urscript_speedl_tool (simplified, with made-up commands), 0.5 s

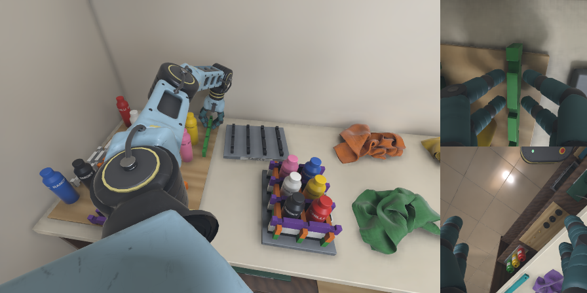R 422 289 -182, 0 100 0, -47 0 88, 112, tips 19 -66 131, 19 66 131, -19 66 131, -19 -66 131. L -44 534 685, -21 98 2, 97 21 -10, 19, tips 19 18 131, 19 -17 131, -19 -17 131, -19 17 131. Base. Head 62 45. Camera 1452, 0 70 71, 100 0 0

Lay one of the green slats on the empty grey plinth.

right: speedl(in_tool([0.000, 0.000, 0.000, 0.00, 0.00, 0.00]), a=5)
right: rq_move(0)
right: set_thumb([0.000, 0.000, 0.000])
right: set_index([0.000, 0.000, 0.000])
right: set_middle([0.000, 0.000, 0.000])
right: set_ring([0.000, 0.000, 0.000])
left: speedl(in_tool([0.000, 0.000, 0.000, 0.00, 0.00, 0.00]), a=5)
left: rq_move(255)
left: set_thumb([0.000, -0.015, 0.000])
left: set_index([0.000, 0.018, -0.003])
left: set_middle([0.000, 0.019, -0.003])
left: set_ring([0.000, -0.015, -0.003])
set_base([0.000, 0.000, 0.000])
set_head([0.00, 0.00])
